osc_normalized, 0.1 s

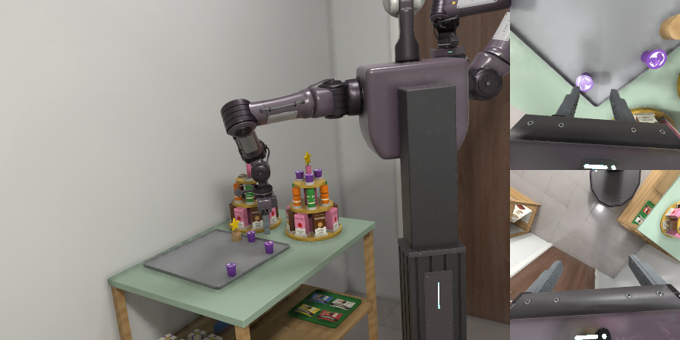R 374 -236 522, 0 0 -100, 0 100 0, 110. L 231 468 89, 0 0 -100, 100 3 0, 50. Base. Camera -1534 467 730, 97 1 -23, -1 -99 -10

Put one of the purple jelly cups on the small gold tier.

[0.000, 0.000, 0.000, 0.000, 0.000, 0.000, -1.00, -0.034, -0.008, -0.028, 0.005, -0.004, -0.005, 0.09, 0.000, 0.000, 0.000]
